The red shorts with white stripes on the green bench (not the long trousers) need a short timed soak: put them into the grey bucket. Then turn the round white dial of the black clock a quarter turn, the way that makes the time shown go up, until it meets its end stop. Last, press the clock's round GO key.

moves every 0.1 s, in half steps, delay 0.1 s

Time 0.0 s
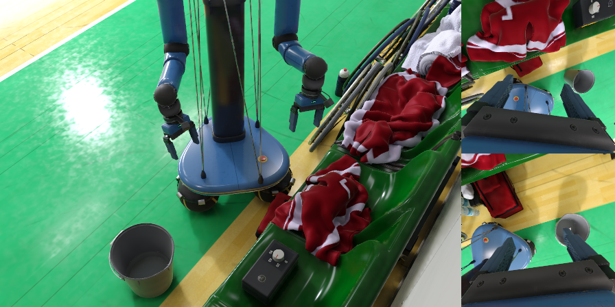C549 R452812516522595479432499427094e440767608 L560800532492597476410482459094e546767620

hold
R518498498497496497500 L496498518498500499500
R547496491494492494500 L490498543497502497500
R574494487491488490500 L483498568496502494500
R592492485488486485500 L477496585494502494500
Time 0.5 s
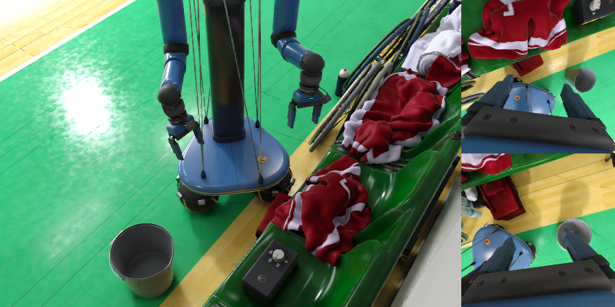C549 R462812514527593476436499423094e440767608 L557799540494596474410483460094e544766630

R601492482487486483500 L474494595493504496500
R604492480487488483500 L475496593495504496500
R606490481487488483500 L479498580496502494500
R608490482487490481497 L485498564496502494500
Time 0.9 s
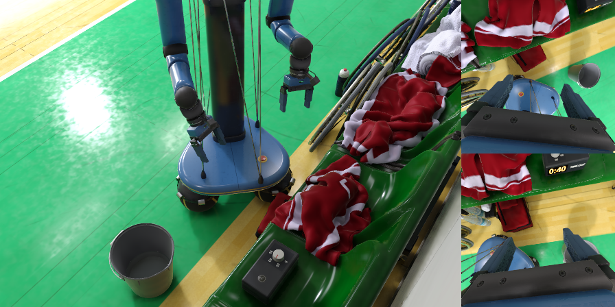C549 R481810511539587471443499418094e439767605 L552798558496595470408485463094e540761649

R606492481489492482500 L491498539
R605492483489492482500 L495498515
R604490480487494481500 L499500502
R604490480487496481500
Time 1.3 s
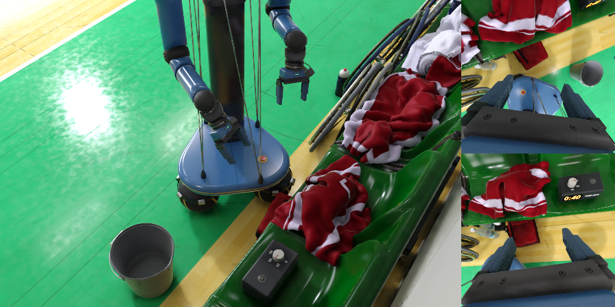C549 R505809508552579467448499415091e441767600 L550798565498595468408486464094e540755662

R606490481489498482500
R604490480490498480500
R601490482489498482500
R599490481489500482500
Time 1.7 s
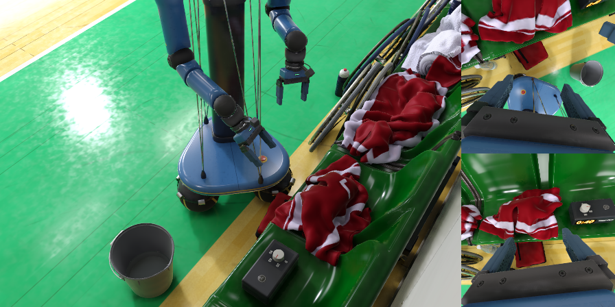C549 R528807504563568463450500414091e445766593 L551798565498595469408486464094e540755662

R588490483491502484500
R568492487494502487500
R543494491494500492500
R518498498497500495500
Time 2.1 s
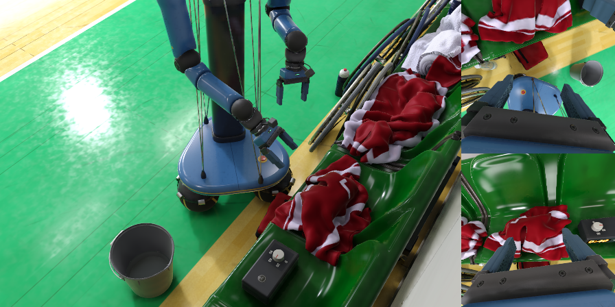C549 R546805500570558458449500414091e453765586 L551798565498595469408486464094e540755662

R502500501
hold
hold
R500502500 L500502500
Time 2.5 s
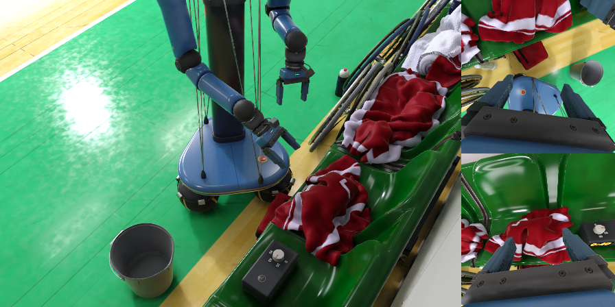C549 R547805501571557458449500414091e453765586 L551798565498595469408486464094e540755662

R500512500e500512500 L500512500e500512500
R500524500e500526500 L500524500e498526499
R498534499e500536500 L500534500e498536499
R500542500e500540500 L500542500e499538502
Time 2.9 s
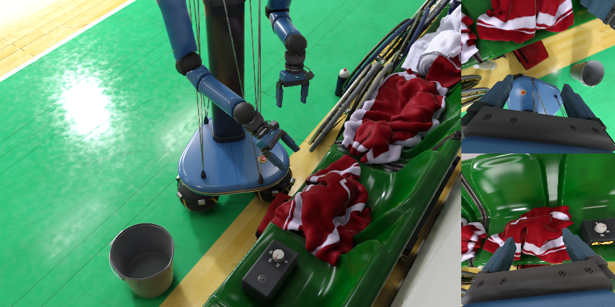C549 R546810500571557458449500414091e453769586 L551803565498595469408486464094e540760662

R500552500e500540500 L500552500e499540502
R500546500e500540500 L500546500e499540502
R500540500e500540500 L500540500e500540500
R500538500e500540500 L500538500e500540500
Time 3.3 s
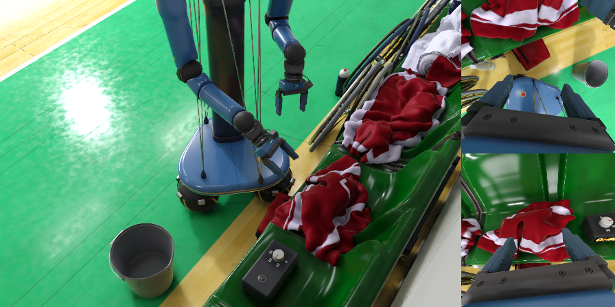C549 R547819500571557458449500414091e453776586 L551813565498595469408486464094e540767662

R500540500e500540500 L500540500e500540500
R500536500e500540500 L500538500e500540500
R500536500e500540500 L500538500e500540500
R500540500e500540500 L500538500e500540500
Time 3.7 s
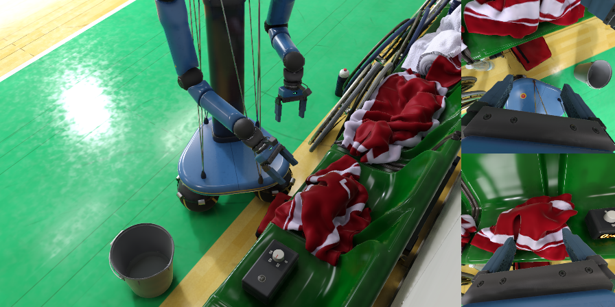C549 R547828500571557458449500414091e453785586 L551821565498595469408486464094e540776662

R500540500e500540500 L500540500e499540502
R500538500e500540500 L500538500e500540500
R500536500e500540500 L499536502e500540500
R500540500e500540500 L500540500e500540500
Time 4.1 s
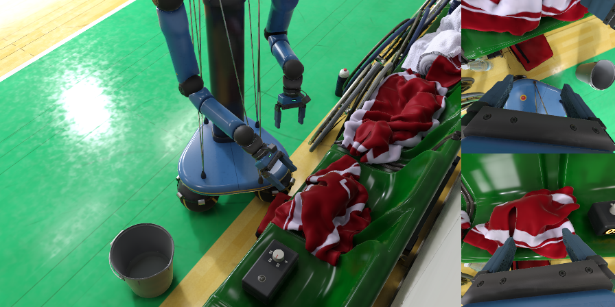C549 R547837500571557458449500414091e453794586 L551830565498595469408486464094e540785662

R500540500e500540500 L500540500e500540500
R500540500e500540500 L500538500e500540500
R500536500e500540500 L500536500e500540500
R500526500e499540502 L500528500e501540498
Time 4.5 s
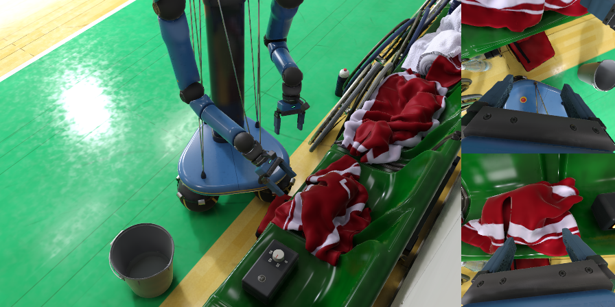C549 R547846500571557458449500414091e453803585 L551839565498595469408486464094e540794662

R500514500e499528502 L500516500e501528498
hold
hold
hold
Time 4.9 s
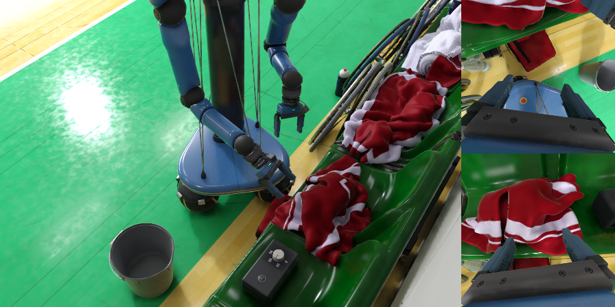C549 R547849500571557458449500414091e453809586 L551842565498595469408486464094e540799662

hold
R515526492
R533550484
R544558477 L500500500
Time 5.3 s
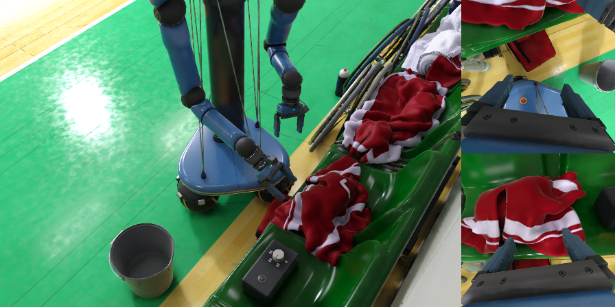C549 R550854499571557458449500414091e457807582 L551842565498595469408486464094e540799662

R547556474
R542546476499500502500
R532532481
R516516489
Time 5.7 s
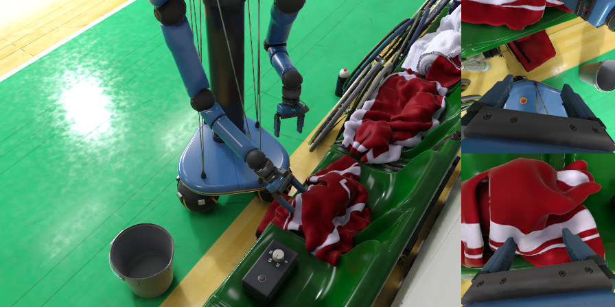C549 R559864494570558458449500414091e467802573 L551842565498595469408486464094e540799662

R503504497500500500497
R500500500
R500500500500500500490
hold
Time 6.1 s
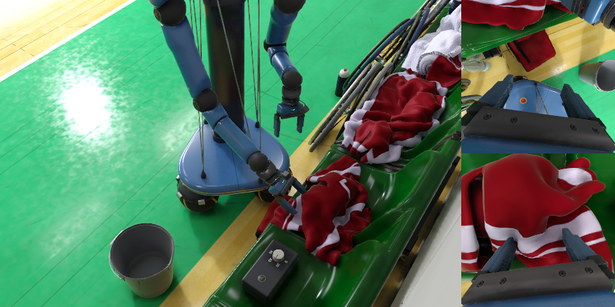C549 R560865493570558458449500414091e468801572 L551842565498595469408486464094e540799662

R500500500500500500490
R500500500500500500490
R500500500500500500490
R500498500500500500490
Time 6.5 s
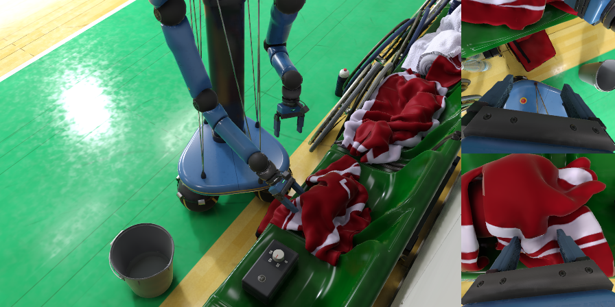C549 R560865493570558458449500414066e468801572 L551842565498595469408486464094e540799662

R500498500500500500490
R500500500500500500490
R500500500500500500490
R500500500500500500490
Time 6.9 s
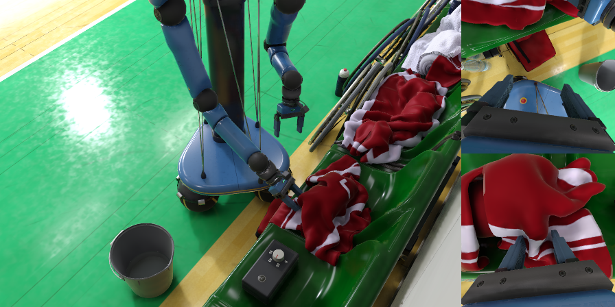C549 R560865493570558458449500414047e468801572 L551842565498595469408486464094e540799662

R500500500500500500490
R500500500500500500490
R500500500500500500490
R500500500500500500490
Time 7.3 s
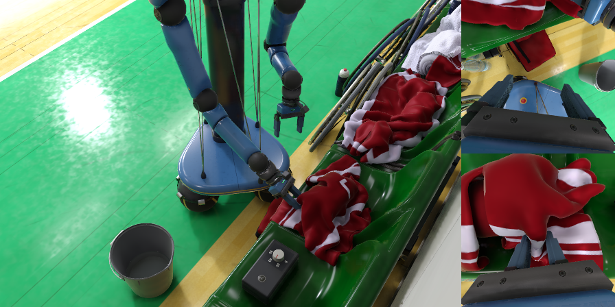C549 R560865493570558458449500414027e468801572 L551842565498595469408486464094e540799662

R500498500500500500490
R500498500500500500490
R500500500500500500491
R501500498500500500494
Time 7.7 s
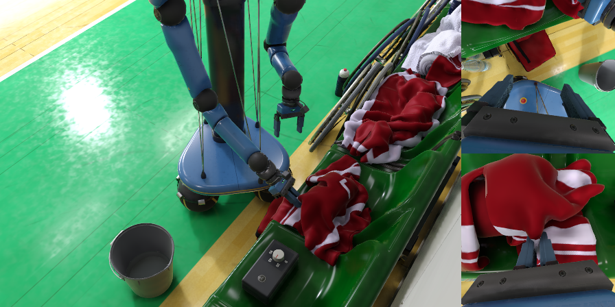C549 R560865493570558458449500414010e468801572 L551842565498595469408486464094e540799662

R500500500500500500495
hold
R502500501
hold
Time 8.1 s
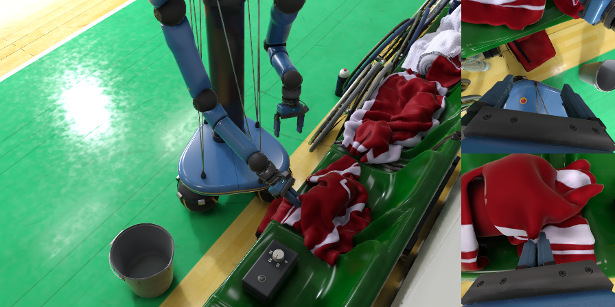C549 R560865493570558458449500414008e468801572 L551842565498595469408486464094e540799662

hold
hold
R501468503499500497500
R501432503497498497500
R504406501495498496500
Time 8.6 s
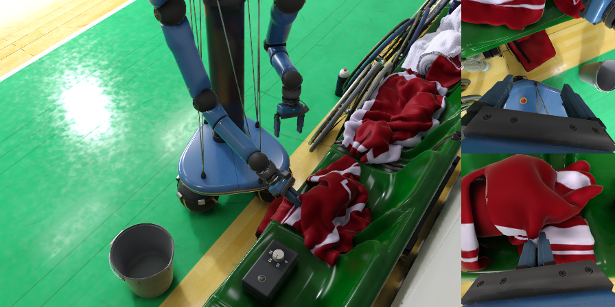C549 R560862493570557458449500414008e467802573 L551842565498595469408486464094e540799662

R506394500495500496500
R517392499494500498500
R528394497494498498500
R542398493492496497500
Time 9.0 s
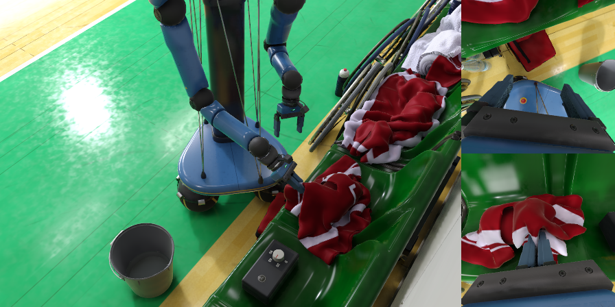C549 R562840494572554456450497414008e464804576 L551842565498595469408486464094e540799662

R551402492492496497500
R556404491494496498500
R558404492494496498500
R553402493493496496500
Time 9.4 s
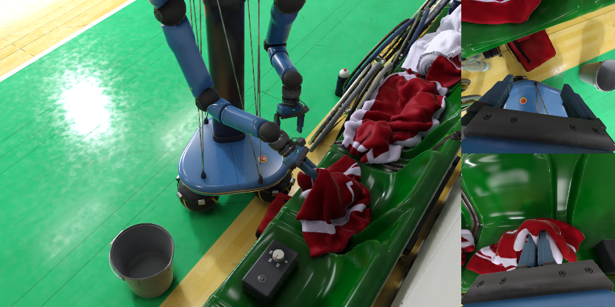C549 R572818492574551456452494412008e471800572 L551842565498595469408486464094e540799662

R547398491493498496500
R539394492492498497500
R529392491492498497500
R520392492494500498500
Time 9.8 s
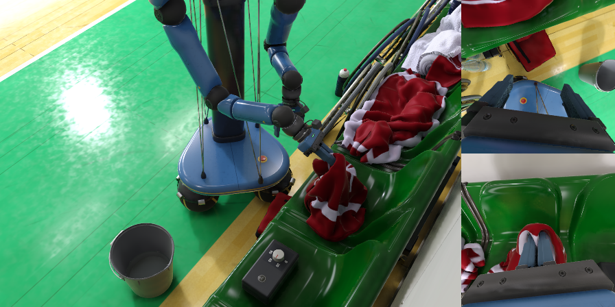C549 R584793490576547455454490412008e483792565 L551842565498595469408486464094e540799662

R511388493494502498500
R503388492492502497500
R498388493492502497500
R492388493492504497500
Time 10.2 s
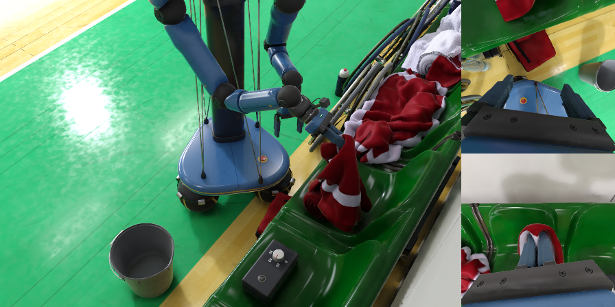C549 R586769488576544452453487413008e489784560 L551842565498595469408486464094e540799662

R487388494492504497500
R477392494492504497500
R462396493492506497500
R443406493492510497500
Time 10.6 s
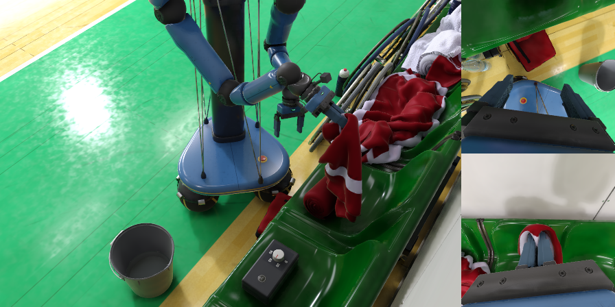C549 R583748487575540448450483415008e493778556 L551842565498595469408486464094e540799662

R426418494494512498500
R410440497496512499500
R399460500497512501500
R391482499499514502500
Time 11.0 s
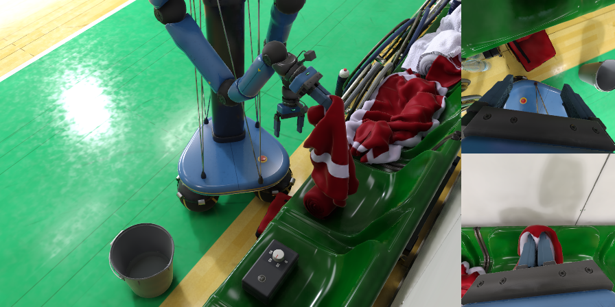C549 R567730486571537441443481420008e493775551 L551842565498595469408486464094e540799662

R388496500502514501500
R388506500500516500500
R387512502500518500500
R387514502502518501500
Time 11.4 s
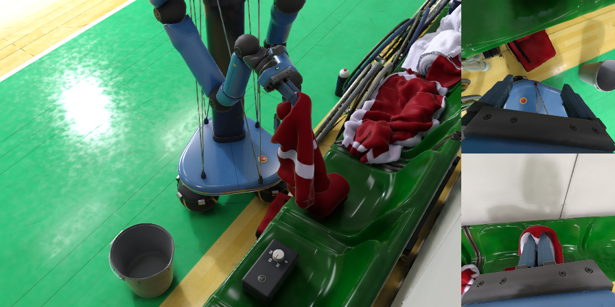C549 R543728485564537433435480426008e484779549 L551842565498595469408486464094e540799662

R388512500501518503500
R388512500499520502500
R386514501500520500500
R386514499500522500500
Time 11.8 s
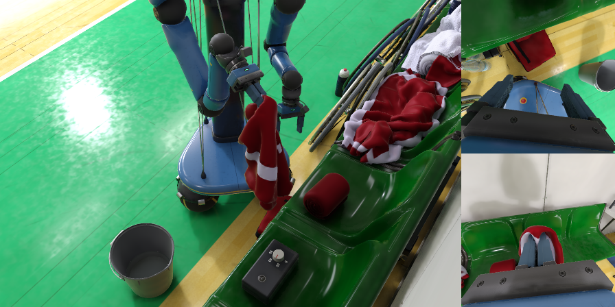C549 R518731485554538425426480436008e474785548 L551842565498595469408486464094e540799662

R385514497502524501500
R385514491502524501500
R387512485499526502500
R388512477499528502500
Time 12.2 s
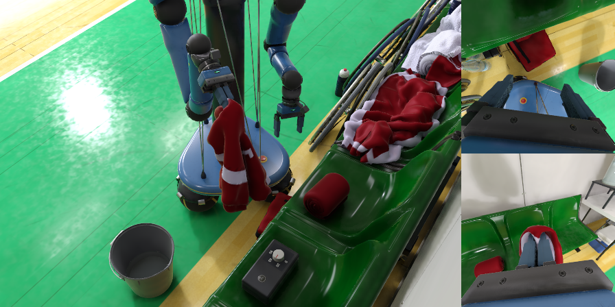C549 R489734484539539416415480451008e460790547 L551842565498595469408486464094e540799662

R386512474500528500500
R388510477500528500500
R386510480500528500500
R386510487500528500500
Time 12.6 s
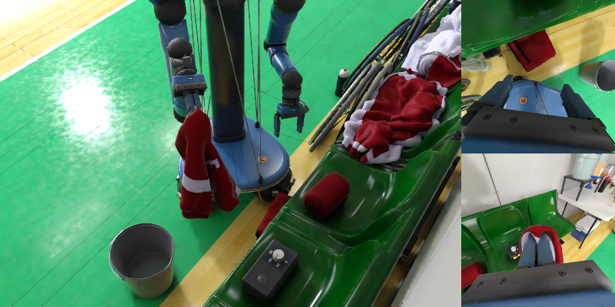C549 R464737478521539410407480470008e448792547 L551842565498595469408486464094e540799662

R384510492499528502500
R386512499501528503500
R391512503502526501500
R408512503500522500500
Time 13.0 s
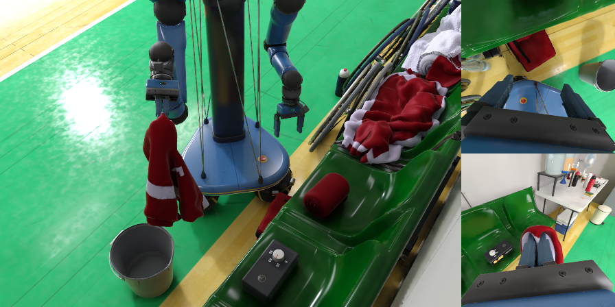C549 R442739476504540408403480487008e440794548 L551842565498595469408486464094e540799662

R431512504500518500500
R465506505
R491500501
R500498500497502501500
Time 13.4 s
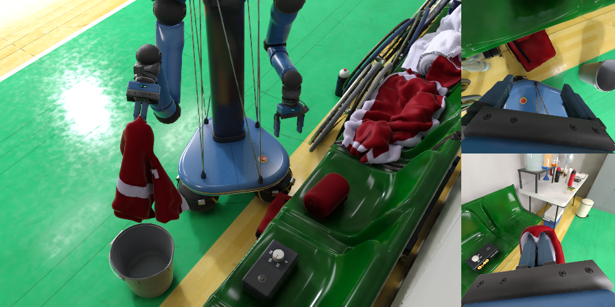C549 R426742477492541409402480499008e433795550 L551842565498595469408486464094e540799662

hold
R502498501
R502498501500500500500
hold
